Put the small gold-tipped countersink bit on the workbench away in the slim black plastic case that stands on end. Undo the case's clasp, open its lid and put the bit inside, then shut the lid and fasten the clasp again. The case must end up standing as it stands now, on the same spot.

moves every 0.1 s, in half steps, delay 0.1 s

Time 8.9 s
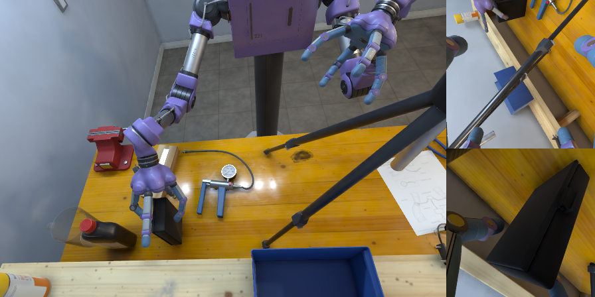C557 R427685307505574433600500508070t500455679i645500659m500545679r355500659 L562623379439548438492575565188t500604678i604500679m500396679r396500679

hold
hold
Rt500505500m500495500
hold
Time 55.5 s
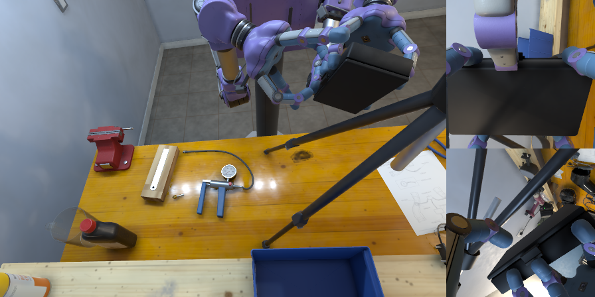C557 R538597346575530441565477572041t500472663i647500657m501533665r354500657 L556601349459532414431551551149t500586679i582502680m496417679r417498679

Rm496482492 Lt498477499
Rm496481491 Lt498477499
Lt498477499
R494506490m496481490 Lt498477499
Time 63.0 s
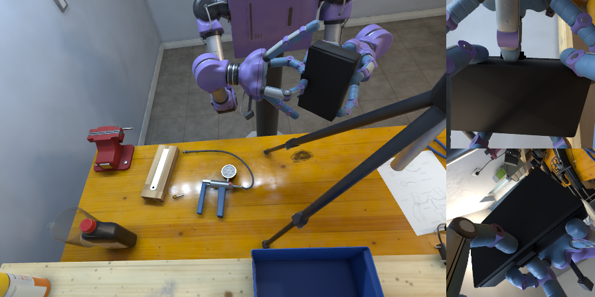C557 R540618375598504480520508598022t500482661i638500664m500523662r362500664 L552622370431489428443569544143t500583679i578509680m495421680r418493679

Rt500512492i492500505r508500505
R500500498i492500505r508500505
R498500496i492500505r508500505 L500498500500504500500
R496500494i492500505r508500505
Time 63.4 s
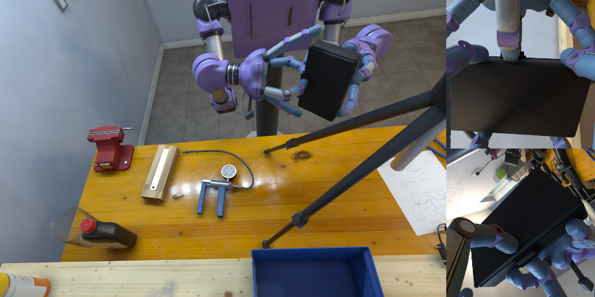C557 R540618374598504480520508598022t500482661i628500671m500524663r372500671 L552622370431489428443569544143t500583679i578509680m495421680r418493679

R496500494i492500504m500478484r508500504
R496500492
R496500492
R496500492t500509494i496500502r504500502
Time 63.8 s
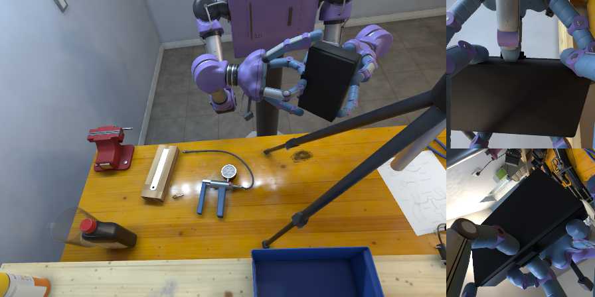C557 R540618373598504480520508598020t500484660i619500675m500524664r381500676 L552622370431489428443569544143t500583679i578509680m495421680r418493679

hold
hold
Rt500507495m500476482
R494500496500502500500
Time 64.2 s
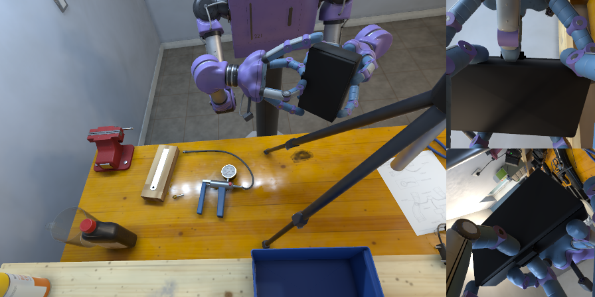C557 R539618373598504480520508598020t500485660i616500677m500525664r384500677 L552622370432489428442569544143t500583679i578509680m495421680r418493679

R490500498500504500500
R488500498500506500500
R486500499498506500500m499475480
R486500499498506500500t500505497m499475479
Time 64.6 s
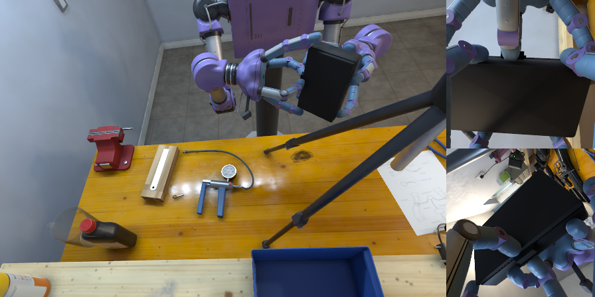C557 R538618373597503476524508597018t500487659i616500677m501525665r384500677 L551622370432489428442569544143t500583679i578509680m495421680r418493679

R486500499500506502500t500503498m499474478
R484500501500506502500 Li470489497m506530497
R482500501500506500500m500474477
R482502499500506500500t500508494m500476482 Li470491497m504531497
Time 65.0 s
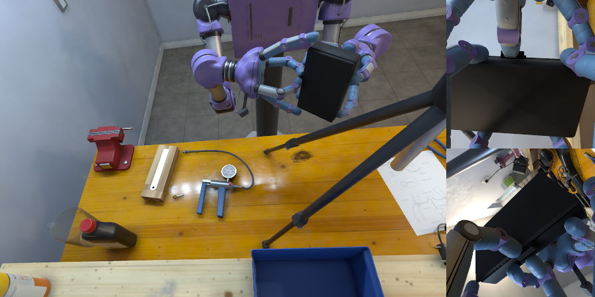C557 R537618374596503471529508595012t500489658i616500677m500521663r384500677 L551622369432489427442569544143t500583679i578509680m495421680r419493679

R486502497500508500500t500506496m500478484
R486502497500508500500
R484500499498506500500t500501500m500478482
R488502496498504502500m500477481
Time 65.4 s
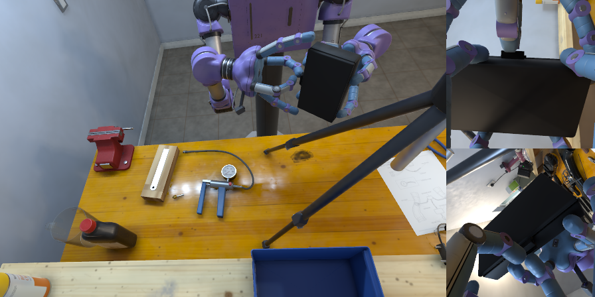C557 R535618374594502466534508594007t500495653i616500677m500522666r384500677 L551622369432489427442569544143t500583679i578510680m495421680r419493679

R492502496500502502500t500502500m500478483
Rt500504500m500489493
Rt500495508i530500480m500504507r470500480
Rt500496507m500503506
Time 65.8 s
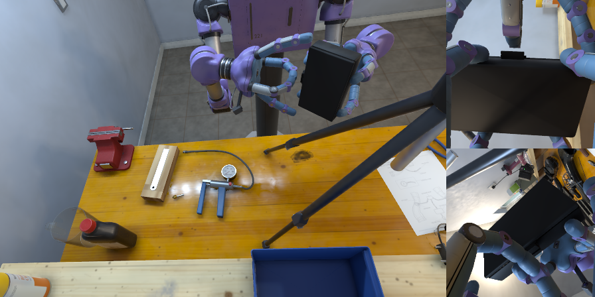C557 R534618374593503465535509593000t500494656i617500677m500509657r384500677 L552622370430489429443569545143t500583679i578510680m495421680r418493679

Rt500497506m500501504r475500483
R498500500t500501502m500498502
R484500507492502506500t500503501m500497501
R469502517483504515500t500503500m500496500
